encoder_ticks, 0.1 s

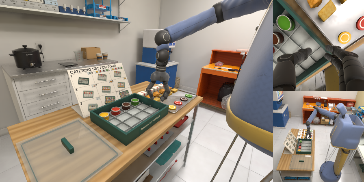R joints 89 50 -114 119 -67 -14 -71, 605 -273 104, 2 2 -100, -67 -74 -3, 41, tips 0 -33 176, 15 31 178, -15 31 178. Torso joints 863. Base. Camera 132 407 471, 65 -66 -37, -71 -71 3
3057,2621,752,3405,1286,1893,1238,41,0,-33,176,15,31,178,-15,31,178,863,0,0,2048

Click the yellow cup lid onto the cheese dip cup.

3071,2678,725,3424,1296,1891,1196,41,0,-32,176,15,30,178,-15,31,178,863,0,0,2048
